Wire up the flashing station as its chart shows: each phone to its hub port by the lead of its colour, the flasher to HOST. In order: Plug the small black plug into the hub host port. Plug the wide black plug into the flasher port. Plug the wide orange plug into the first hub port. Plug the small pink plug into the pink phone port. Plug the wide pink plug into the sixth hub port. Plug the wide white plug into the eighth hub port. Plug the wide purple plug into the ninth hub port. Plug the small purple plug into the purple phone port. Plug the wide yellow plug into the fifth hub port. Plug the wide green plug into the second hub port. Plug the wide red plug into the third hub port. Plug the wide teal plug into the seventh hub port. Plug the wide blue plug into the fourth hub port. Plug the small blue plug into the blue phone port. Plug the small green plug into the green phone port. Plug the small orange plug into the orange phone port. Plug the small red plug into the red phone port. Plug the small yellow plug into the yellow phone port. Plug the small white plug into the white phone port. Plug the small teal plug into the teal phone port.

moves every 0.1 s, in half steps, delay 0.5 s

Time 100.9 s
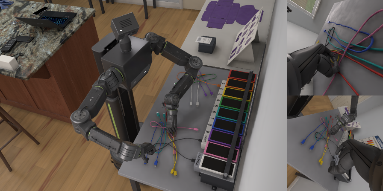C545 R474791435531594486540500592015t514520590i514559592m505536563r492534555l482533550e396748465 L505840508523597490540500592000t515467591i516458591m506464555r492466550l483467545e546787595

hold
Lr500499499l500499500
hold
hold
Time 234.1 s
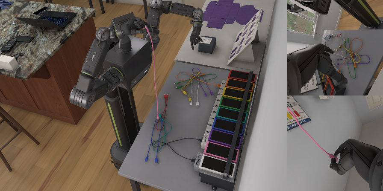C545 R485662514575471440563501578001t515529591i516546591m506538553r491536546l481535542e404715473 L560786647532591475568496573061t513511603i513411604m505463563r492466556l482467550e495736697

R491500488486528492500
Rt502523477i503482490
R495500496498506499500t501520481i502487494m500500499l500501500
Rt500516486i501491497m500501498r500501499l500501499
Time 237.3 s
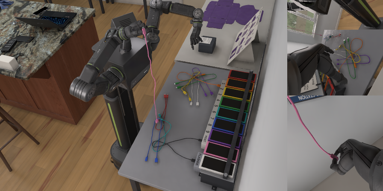C545 R482660509535447423591500541002t513529589i515548592m506538553r491537547l481536542e406708477 L560786647532591475568496573061t513511603i513411604m505463563r492466556l482467550e495736697

hold
Rt503511494
hold
hold
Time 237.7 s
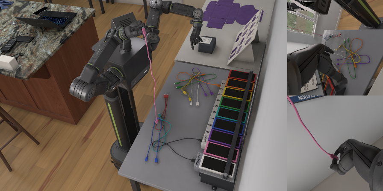C545 R482660509535447423591500541002t513529589i515548592m506538553r491537547l481536542e406708477 L560786647532591475568496573061t513511603i513411604m505463563r492466556l482467550e495736697

hold
hold
hold
hold
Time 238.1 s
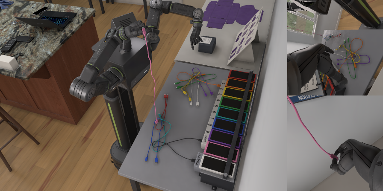C545 R482660509535447423591500541002t514528589i515548592m506538553r491537547l481536542e406708477 L560786647532591475568496573061t513511603i513411604m505463563r492466556l482467550e495736697

hold
hold
hold
hold
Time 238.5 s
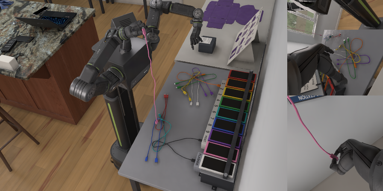C545 R482660509535447423591500541002t514528589i515548592m506538553r491537547l481536542e406708477 L560786647532591475568496573061t513511603i513411604m505463563r492466556l482467550e495736697

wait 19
B503498505
B510493519
B519486537
L502498491500500500500 B526482550
B529480555
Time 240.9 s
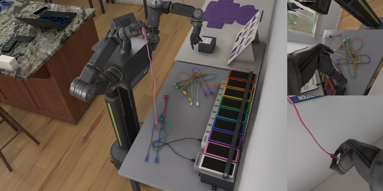C545 R482660509535447423591500541002t514528589i515548592m506538553r491537547l481536542e406708477 L560786647532591475568496573061t513511603i513411604m505463563r492466556l482467550e495736697

B526482550
B519487536
B509494517
hold
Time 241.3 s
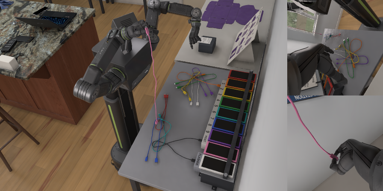C545 R489660507541447426588500548002t514528589i515548592m506538553r491537547l481536542e420709466 L557786650534591477563496578061t513511603i513411604m505463563r492466556l482467550e488736693

hold
hold
hold
hold
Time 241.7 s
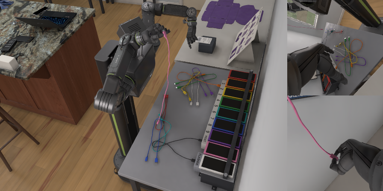C545 R506661500550448431581500559002t514528589i515548592m506538553r491537547l481536542e437708456 L554786652536592482552496585061t513511603i513411604m505463563r492466556l482467550e480736689

hold
hold
Rt503512495
hold
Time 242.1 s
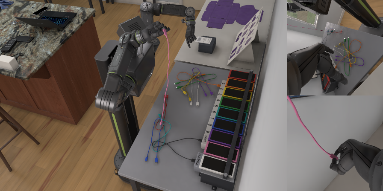C545 R504660503550447432581500559002t514528589i515548592m506538553r491537547l481536542e437708456 L553786654537591482552496585061t513511603i513411604m505463563r492466556l482467550e480736689

hold
hold
hold
hold
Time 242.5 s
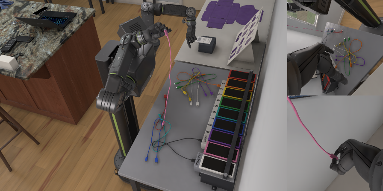C545 R505660502550447432581500559002t514528589i515548592m506538553r491537547l481536542e437708456 L553786653536591482552496585061t513511603i513411604m505463563r492466556l482467550e480736689

Rt502513492i502491495
hold
hold
hold
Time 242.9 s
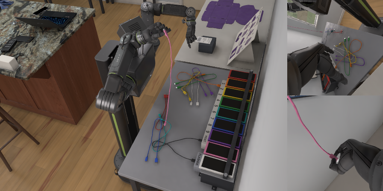C545 R505660502550447432581500559002t515527591i516547591m506538553r491537547l481536542e437708456 L553786653536591482552496585061t513511603i513411604m505463563r492466556l482467550e480736689

hold
hold
hold
hold
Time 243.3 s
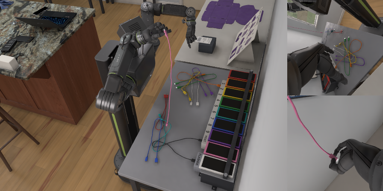C545 R505660502550447432581500559002t516527591i519546591m506538553r491537547l481536542e437708456 L553786653536591482552496585061t513511603i513411604m505463563r492466556l482467550e480736689

hold
hold
hold
hold
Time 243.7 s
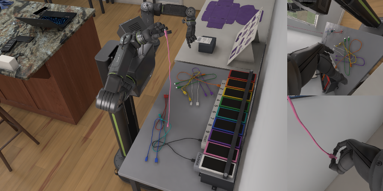C545 R505660502550447432581500559002t516527591i519546591m506538553r491537547l481536542e437708456 L553786653536591482552496585061t513511603i513411604m505463563r492466556l482467550e480736689

Rt502514491
hold
hold
hold
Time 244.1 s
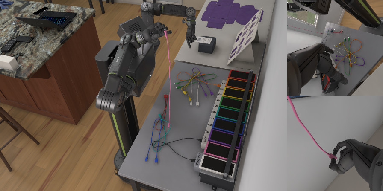C545 R505660502550447432581500559002t516527591i519546591m506538553r491537547l481536542e437708456 L553786653536591482552496585061t513511603i513411604m505463563r492466556l482467550e480736689

hold
hold
hold
hold
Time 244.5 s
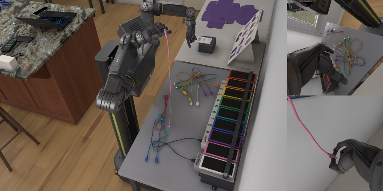C545 R505660502550447432581500559002t516528591i519546591m506538553r491537547l481536542e437708456 L553786653536591482552496585061t513511603i513411604m505463563r492466556l482467550e480736689

hold
hold
hold
Rt503514491i498491496
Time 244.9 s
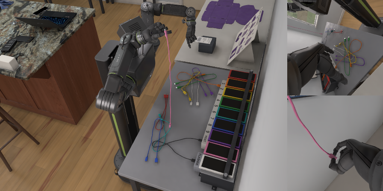C545 R505660502550447432581500559002t516528591i519547591m506538553r491537547l481536542e437708456 L553786653536591482552496585061t513511603i513411604m505463563r492466556l482467550e480736689

hold
hold
hold
hold
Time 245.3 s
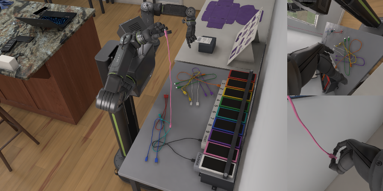C545 R505660502550447432581500559002t516528591i519547591m506538553r491537547l481536542e437708456 L553786653536591482552496585061t513511603i513411604m505463563r492466556l482467550e480736689

hold
hold
hold
hold
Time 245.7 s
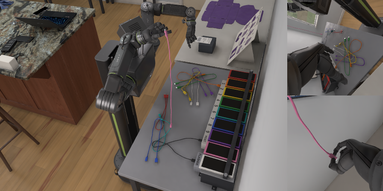C545 R505660502550447432581500559002t516528591i519547592m506538553r491537547l481536542e437708456 L553786653536591482552496585061t513511603i513411604m505463563r492466556l482467550e480736689

hold
hold
hold
hold
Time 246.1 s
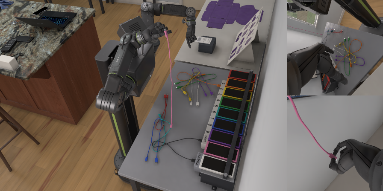C545 R505660502550447432581500559002t516528590i519547592m506538553r491537547l481536542e437708456 L553786653536591482552496585061t513511603i513411604m505463563r492466556l482467550e480736689

hold
hold
hold
hold
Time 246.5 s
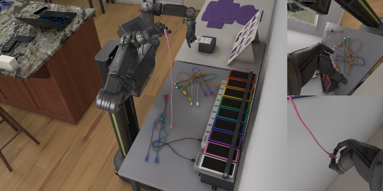C545 R505660502550447432581500559002t516528590i519547592m506538553r491537547l481536542e437708456 L553786653536591482552496585061t513511603i513411604m505463563r492466556l482467550e480736689

hold
R505502507503488502500
R513504516508472506500
R529508528511448511500
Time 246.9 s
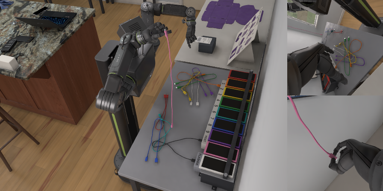C545 R505660502550447432581500559002t516528590i519547592m506538553r491537547l481536542e437708456 L553786653536591482552496585061t513511603i513411604m505463563r492466556l482467550e480736689

R540512537514430518500
R549514544515414522500t503516489i499488493
R551514548515406527500t503518487i500485491
R554514550512402530500t503521484i501483489
R554512550509402530500t502523482
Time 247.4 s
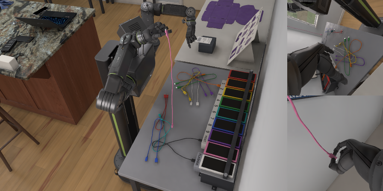C545 R507661504557450435575500566002t517528590i519547592m506538553r491537547l481536542e438710455 L553786653536591482552496585061t513511603i513411604m505463563r492466556l482467550e480736689

R556510552507402531500t501525479i504482487
R559508549504402531500t501525478i505481486
R560508550499400530500
R562512551493400528500t500525477i505481487
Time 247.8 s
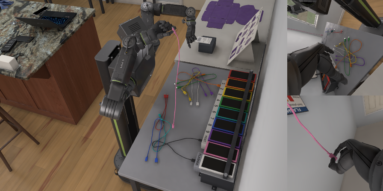C545 R516664513587465466537502593002t519528590i515547592m506538553r491537547l481536542e442717450 L553786653536591482552496585061t513511603i513411604m505463563r492466556l482467550e480736689

R559518551489404527500
R554528550485414526500i504482489
R542544543483442525500
R528554535483470522500
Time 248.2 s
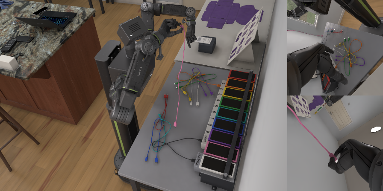C545 R526667523597484517483502599001t521528591i516546591m506538553r491537547l481536542e461723451 L553786653537591482552496585061t513511603i513411604m505463563r492466556l482467550e480736689

R512550520486494517500
R501540508489506511500t496521481i503485492
R495542503489518511500t495518484i502489495m500500499r500500499
R491552505488524516500t495515487i501493498
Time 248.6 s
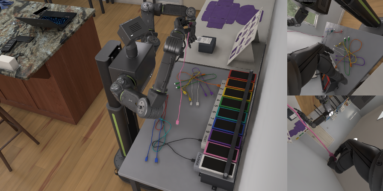C545 R536671533577502563437501577000t522529591i516546591m506538553r491537547l481536542e486728462 L554786653536591482552496585061t513511603i513411604m505463563r492466556l482467550e480736689

R479566511483530522500t496517485i502490496
R465578518478530531500t498519483i503486492
R450584524475526539500t500520482i504482488m500500501
R441588530471520546500t501521481i505479484r500500501e459468488
